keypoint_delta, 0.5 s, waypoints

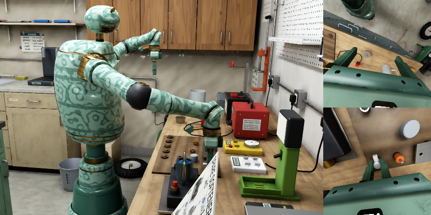R 194 502 1099, 0 100 0, 13 0 99, 19. L -41 232 1830, 0 100 0, -4 0 100, 110. Base. Camera 542, 0 24 97, 100 -1 0

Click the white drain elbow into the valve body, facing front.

R487448494501500508499500491 B500500500
